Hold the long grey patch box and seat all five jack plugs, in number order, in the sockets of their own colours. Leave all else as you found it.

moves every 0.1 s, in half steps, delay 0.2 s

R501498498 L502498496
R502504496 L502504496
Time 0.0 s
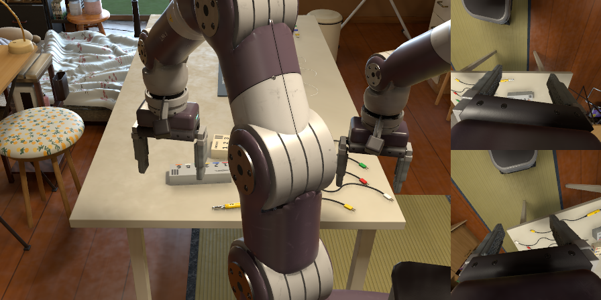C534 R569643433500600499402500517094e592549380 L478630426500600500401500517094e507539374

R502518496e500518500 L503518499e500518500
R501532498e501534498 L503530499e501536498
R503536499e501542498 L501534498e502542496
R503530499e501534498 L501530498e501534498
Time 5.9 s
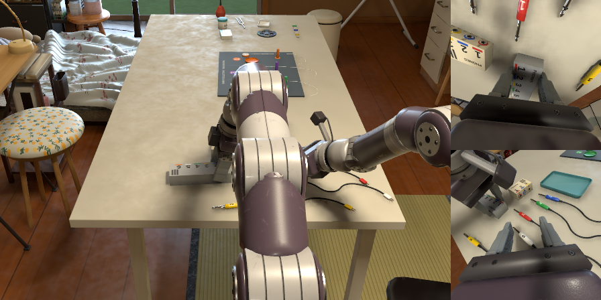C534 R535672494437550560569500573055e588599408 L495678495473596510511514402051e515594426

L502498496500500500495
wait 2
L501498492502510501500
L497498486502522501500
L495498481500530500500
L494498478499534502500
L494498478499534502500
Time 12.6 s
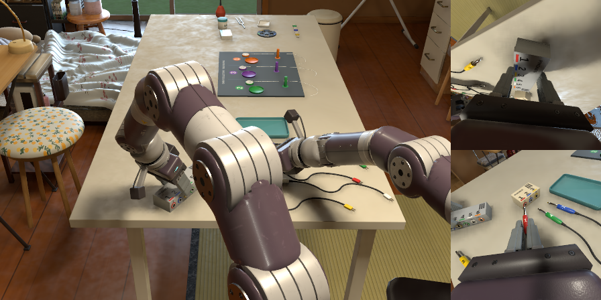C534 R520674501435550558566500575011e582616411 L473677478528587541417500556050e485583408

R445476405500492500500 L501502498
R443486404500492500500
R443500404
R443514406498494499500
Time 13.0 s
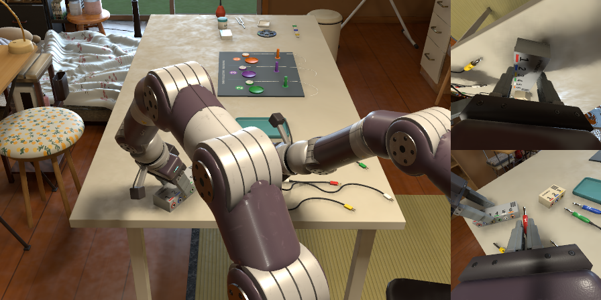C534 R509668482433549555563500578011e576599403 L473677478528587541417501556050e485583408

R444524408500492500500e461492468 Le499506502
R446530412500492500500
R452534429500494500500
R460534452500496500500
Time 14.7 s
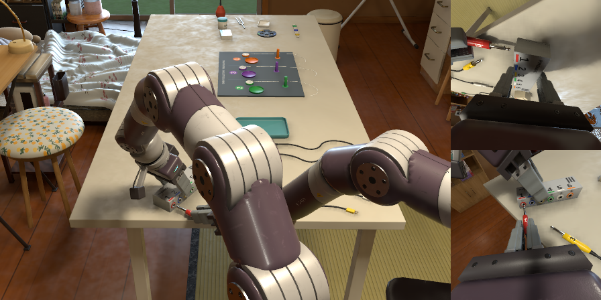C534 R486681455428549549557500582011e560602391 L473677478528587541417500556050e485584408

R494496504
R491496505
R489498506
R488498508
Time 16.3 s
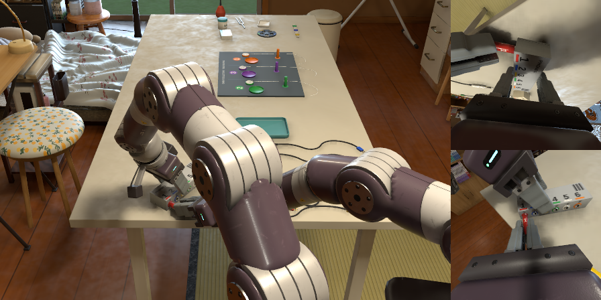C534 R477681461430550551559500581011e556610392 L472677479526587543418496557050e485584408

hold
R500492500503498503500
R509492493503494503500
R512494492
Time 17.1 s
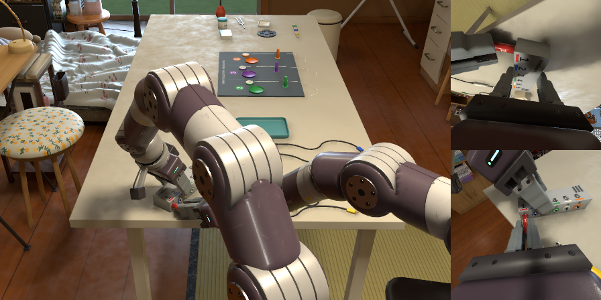C534 R479681459427549549556500583011e558608392 L473677477528587541417501555050e485583408

R501498498500500500510
R500494500500502500504
R507482494
R520468493
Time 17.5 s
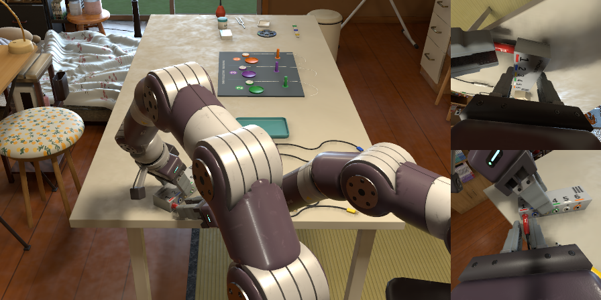C534 R479680460427549549556500583021e558608392 L473677477528587541417501556050e485583408

R541464507500504500500
R561470526498508499500
R583474544497512497500
R598478555497514497500
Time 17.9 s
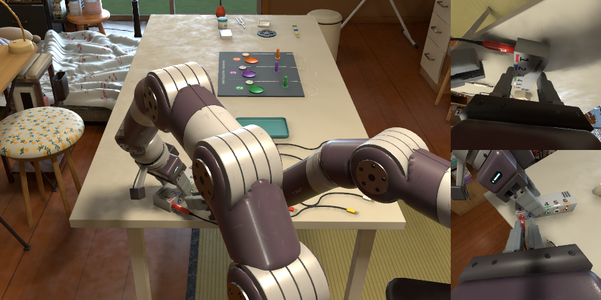C534 R485674461429549551558500581015e560602392 L473677477528587541417501556050e485584408

R605480560497516497500
R606482563497518497525
R602486561499516497500
R599492558499516497500
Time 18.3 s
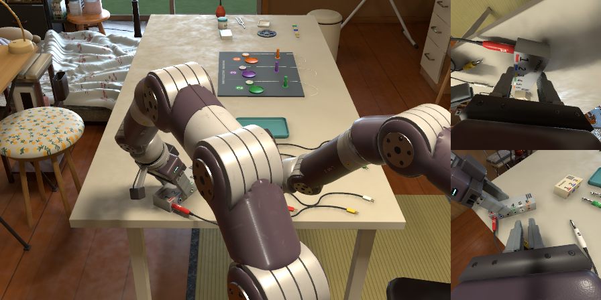C534 R506670473436551557567500574016e570594396 L473677477528587541417501556050e485584408

R597496557497516497500
R596500554497516497500
R595502554498516499500
R595502554498514499500
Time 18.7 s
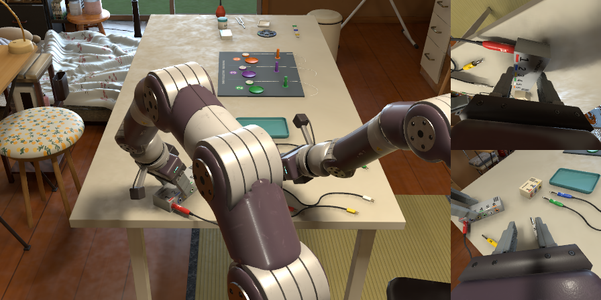C534 R528669486444553563575500566040e581591402 L473677477528587541417501556050e485584408

R593502553499514497500
R589502551499516497500
R574500540499512497500
R554502527499508497500
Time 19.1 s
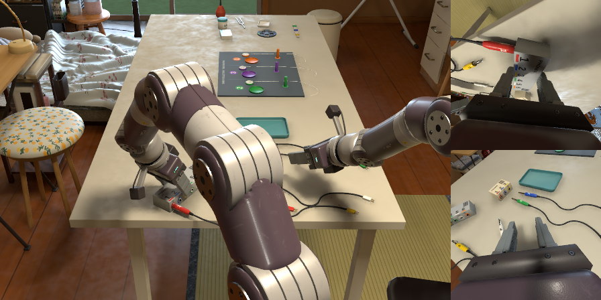C534 R549670498452555568582501557040e590593407 L473677477528587541417501556050e485584408

R527500514
R507496503
R503498499500502500500
hold
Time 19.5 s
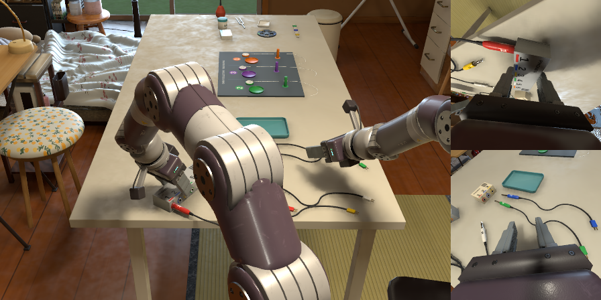C534 R558670503456556570584500554040e595595409 L473677477528587541417501556050e485584408

hold
R490510513500494500486
R479520528500486500500
R476528540502482501500
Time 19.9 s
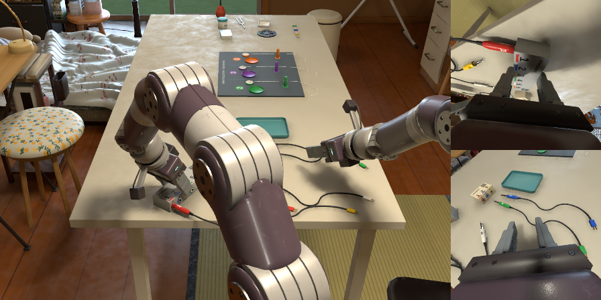C534 R558670504456556570585500553035e595595409 L473677477528587541417501556050e485584408

R476530542502482501500
R482530532500488500500
R489526519500494500500
R493524510
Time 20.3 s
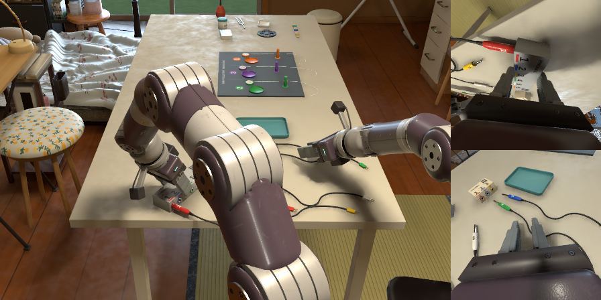C534 R552677513447556564577500564026e595611415 L473677477528587541417501556050e485583408

R494522504
R497512501
R500502500502500501500
hold
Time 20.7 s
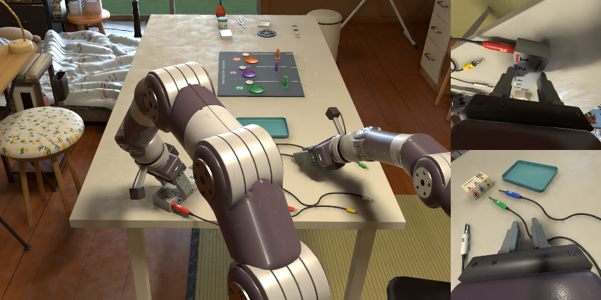C534 R551683515446557563576500565026e595625415 L473677477528587541417500556050e485583408

R501502498500500500474
hold
hold
hold
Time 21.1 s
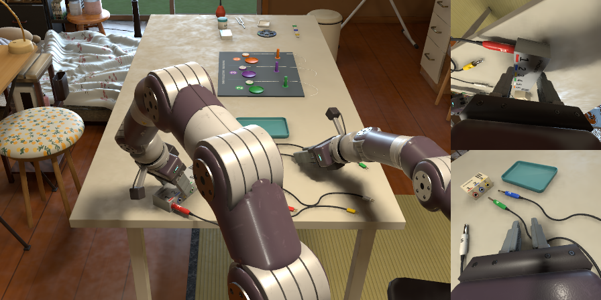C534 R551682516446556563576500565009e595627415 L473677477528587541417500556050e485584408

hold
hold
R500498485
R501494472502502501500
R504492460502506501500
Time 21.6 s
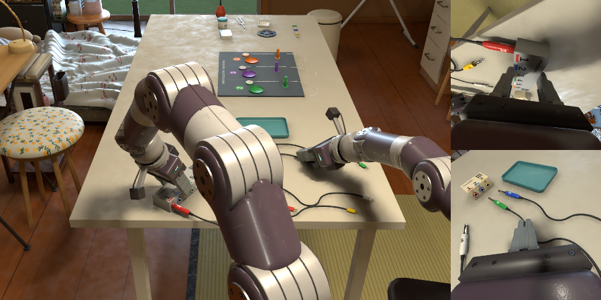C534 R551683515446556563576500565002e595627415 L473677477528587541417500556050e485584408

R509492449498508499500
R510496446498510499500
R508498445500510500500
R507498444500510500500
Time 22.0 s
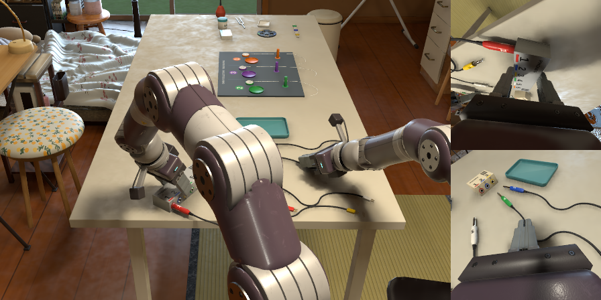C534 R552682507449556566579500561002e594611414 L473677477528587541417501556050e485584408

R508498447498508499500
R508498451498508499500e498480488 Le498498506
R507498459500508500500
R502496475
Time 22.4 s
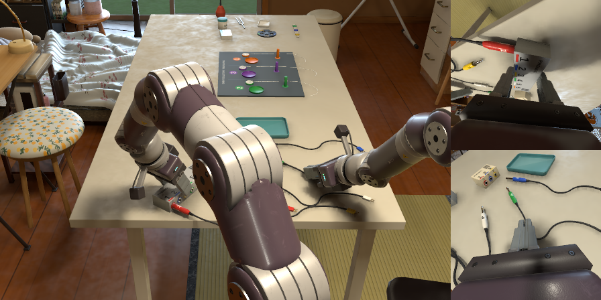C534 R553682495454556569583500555002e592600410 L473677477528587541417500556050e485584408

hold
hold
hold
R503498499500500500518
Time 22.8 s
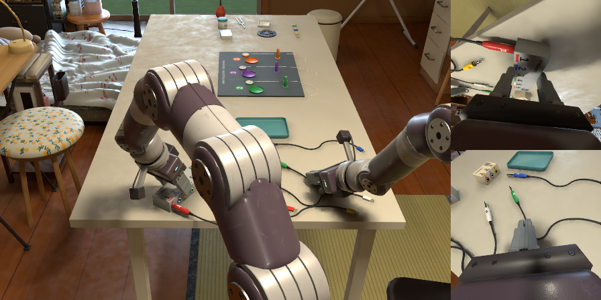C534 R554682490456556570585500553002e591597407 L473677477528587541417500556050e484583409

hold
hold
hold
R501494498
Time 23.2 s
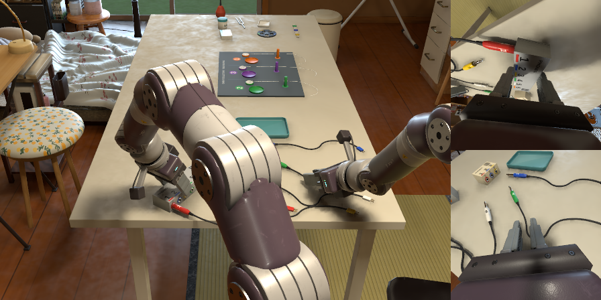C534 R554682491456556570585500553020e591597407 L473677477528587541417500556050e484583409

R502476496
R508458497
R528454510502506501500
R551458524502510501500
R572468540504514502500
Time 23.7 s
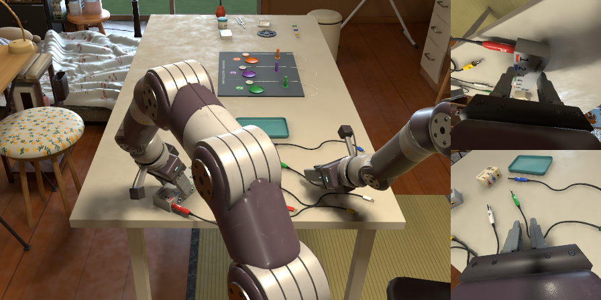C534 R555677490456556570585500553020e592593406 L473677477528587541417500556050e484583409

R589478551504518502520
R593488551504520502500
R592490548506520502500
R590496545506518502500
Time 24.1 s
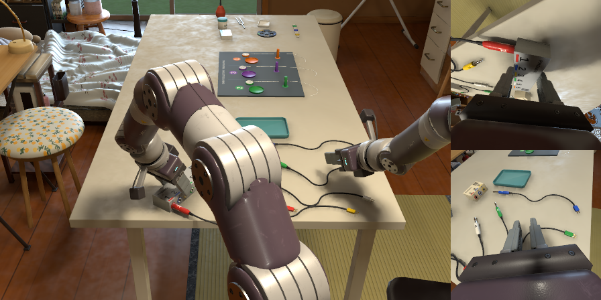C534 R569671499463554576590500544022e599590407 L473677477528587541417500556050e484583409

R586500543504518502500
R572498535504516502500
R553498525504512502500
R528500512
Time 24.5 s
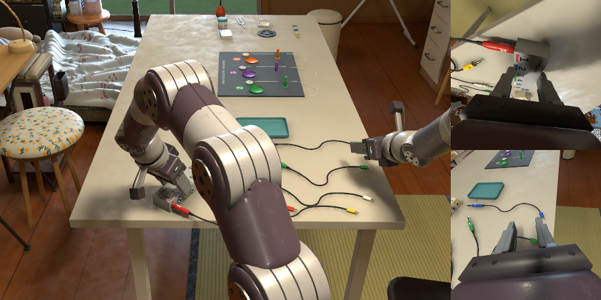C534 R589670509473551582595500531040e607595410 L473677477528587541417500556050e484583409

hold
hold
hold
hold
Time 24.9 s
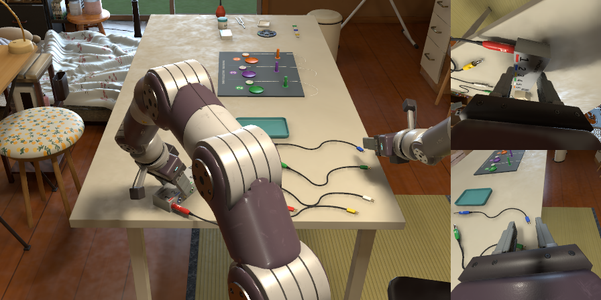C534 R596670513477550584597501526040e610597411 L473677477528587541417500556050e484583409

R497508518501498498488
R491518537
R488526549500496500500
R486528553500496500500
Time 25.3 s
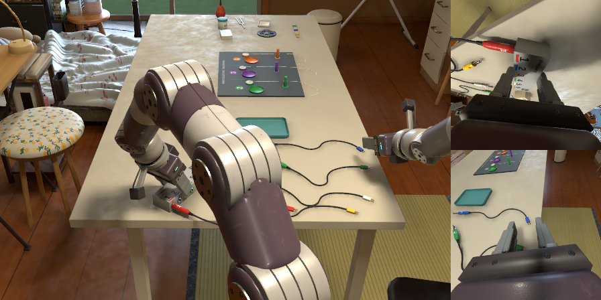C534 R595671515477550584596500526029e610599412 L473677477528587541417500556050e484583409

R491530542500498500500
R495526526
R498524514
R499524508
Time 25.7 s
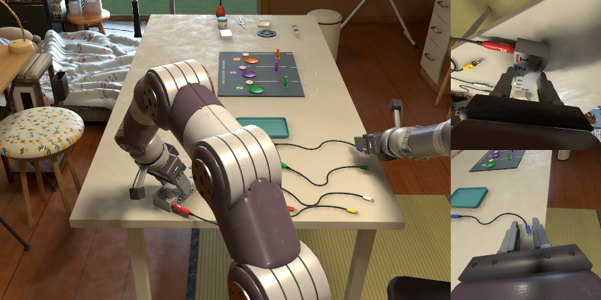C534 R593677525475551583596500529028e609615417 L473677477528587541417501556050e484583408

R500514504
R500502500
hold
R502500496500500500472
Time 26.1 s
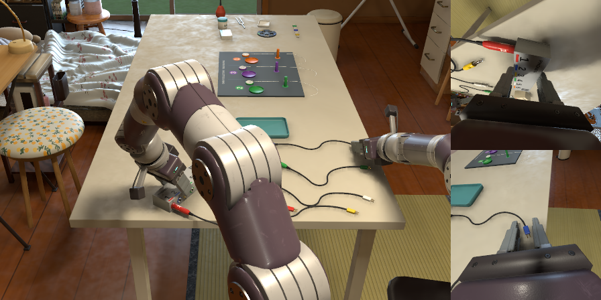C534 R592682528475551583596500529028e608625417 L473677477528587541417500556050e484583408

hold
hold
hold
hold
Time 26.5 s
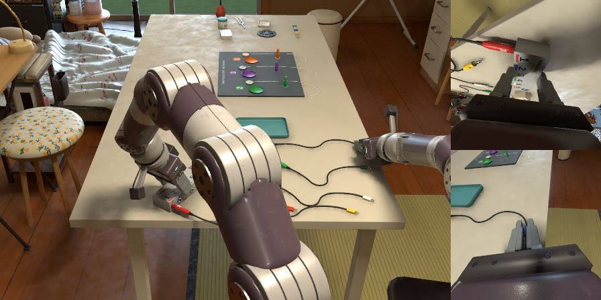C534 R592682528475550583596500529010e608626417 L473677477528587541417500556050e484583409

hold
R505478489
R509458480
R512444468
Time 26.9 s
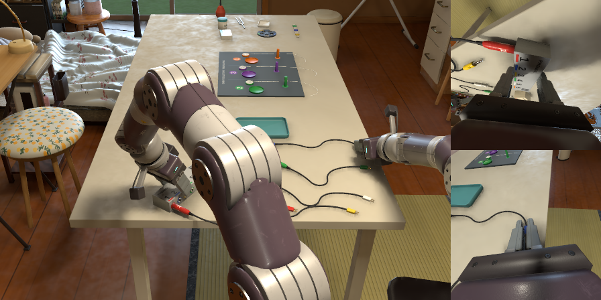C534 R592682528475551583596500529010e608626417 L473677477528587541417501556050e484583409

R514444458500498500500
R513448445498498499500
R513458434496498498500
R511464429494498498500
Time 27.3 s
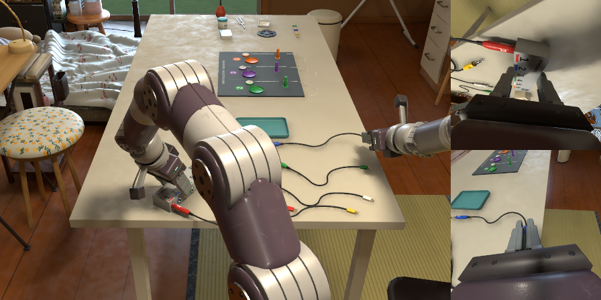C534 R595671521475550583596499529010e610608415 L473677477528587541417500556050e484583409

R509470428494498499500
R507476427496498500500
R506482426496498500500
R504490425494498498500
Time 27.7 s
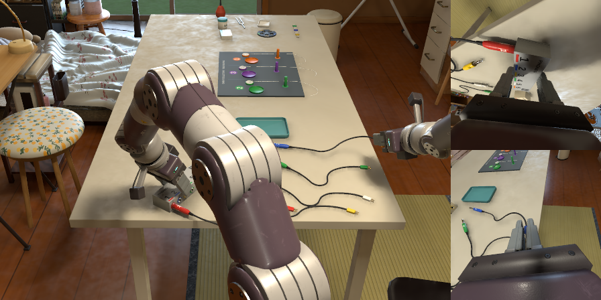C534 R597664506475553581595499530010e611589409 L473677477528587541417500556050e484583409

R501500426494496498500
R498512428496496500500
R498520429496496500500
R495522430
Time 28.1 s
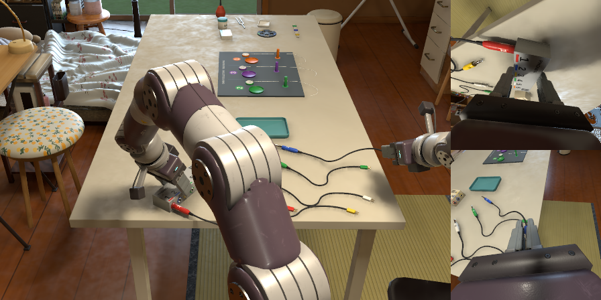C534 R597663490474556579595499532010e612578401 L473677477528587541417500556050e484583409

R493526434496498498500
R494532443496498498500
R496536453
R495538465498498499500
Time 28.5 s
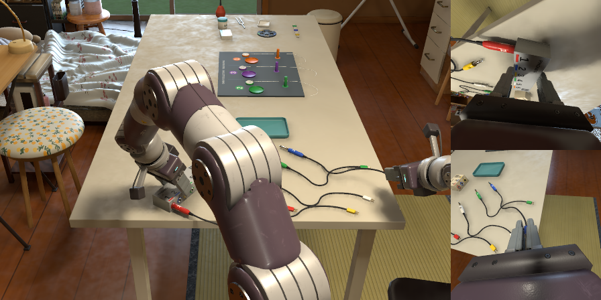C534 R596669475473558577594499533010e612575397 L473677477528587541417500556050e484583409

R496540474
R498540480
R498536484
R498522490
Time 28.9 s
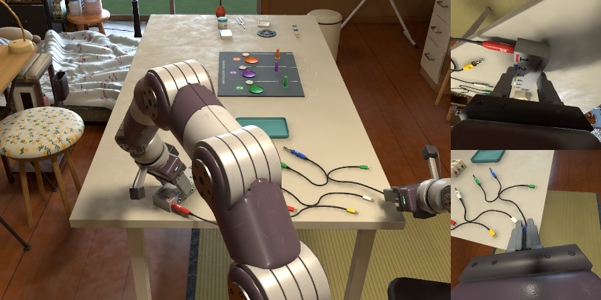C534 R595678468473559576594499534010e611579399 L473677477528587541417500556050e484583409

hold
hold
hold
R501498498499500502510
hold
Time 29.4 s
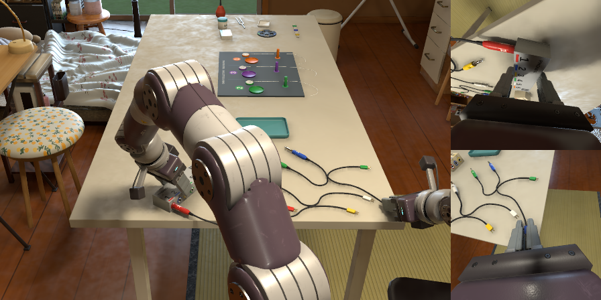C534 R595682466473559576594499534010e611583400 L473677477528587541417500556050e484583409

hold
hold
R503488499
R501470498
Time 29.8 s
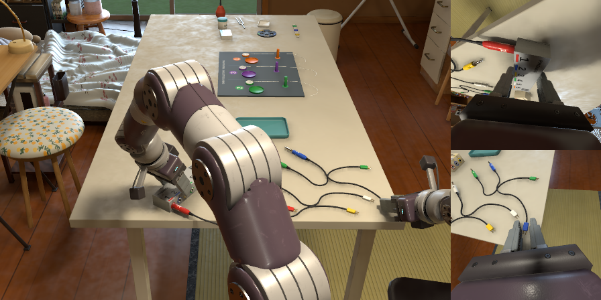C534 R595682466473559576594500534020e611583400 L473677477528587541417500556050e484583409

R492458508502498501500
R476456525502496501500
R460464544502492501500
R444474559502490501500
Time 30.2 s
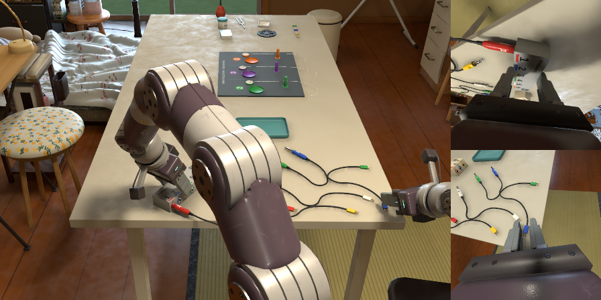C534 R594677467472559576594500535020e611579398 L473677477528587541417500556050e484583409

R436480568502488501520
R433484569504488502500
R436490568504488502500
R437494565504488502500
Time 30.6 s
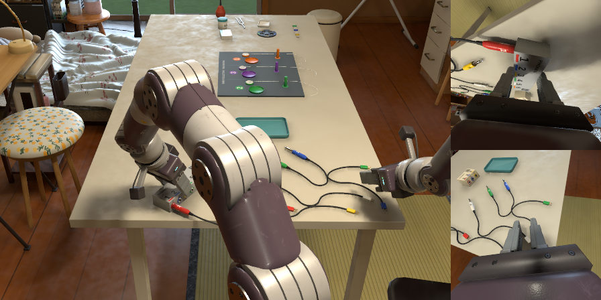C534 R582671480466558574591500541034e605579400 L473677477528587541417500556050e484583409

R441496562504488502500
R441498562504488502500
R448500554504490502500
R461500540502494501500
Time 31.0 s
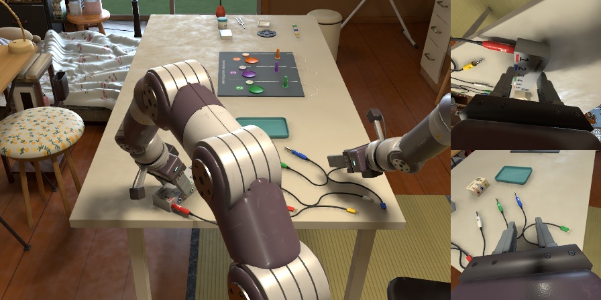C534 R568670495459556572587500549040e600587406 L473677477528587541417501556050e484583409

R476498525502496501500
R492498509
hold
hold
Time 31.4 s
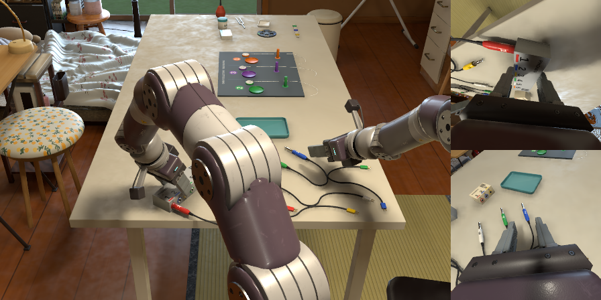C534 R559670505455555570584499554040e596596410 L473677477528587541417501556050e484583409

hold
hold
R490508513500500500490
R480520531
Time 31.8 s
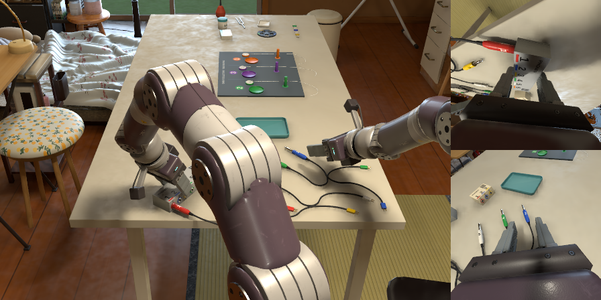C534 R559670505455555571584499554040e596596411 L473677477528587541417500556050e484583409

R474528541
R475530544
R481528533
R489526521
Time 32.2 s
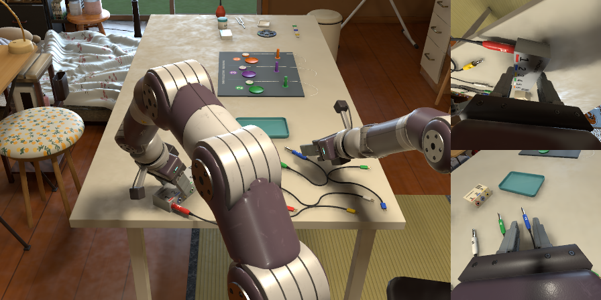C534 R554675513455555570584499555030e594606413 L473677477528587541417501556050e484583409

R493524512
R498522506
R500514500
hold
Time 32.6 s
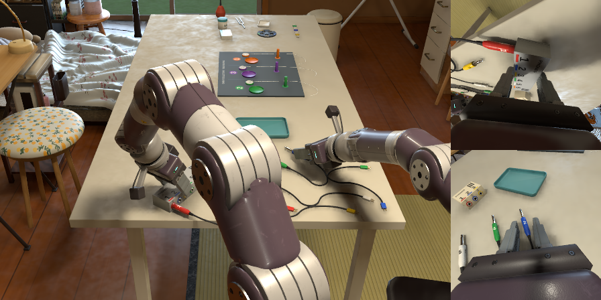C534 R551681518455555570584499554030e592621415 L473677477528587541417501556050e484583408

R501500498500500500470
hold
hold
hold
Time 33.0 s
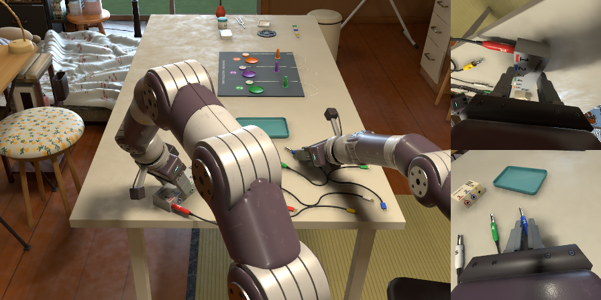C534 R551683518455555570584499554011e592624415 L473677477528587541417500556050e484583409

hold
hold
R502478496500498500500
R499456493500494500500
R483442478500492500500
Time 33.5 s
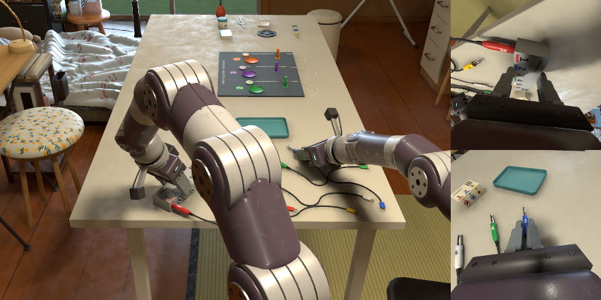C534 R551683518455555570584500555011e592625415 L473677477528587541417500556050e484583409

R467442460500490500500
R450444444500488500500
R441446434500488500500
R437448429498488499500
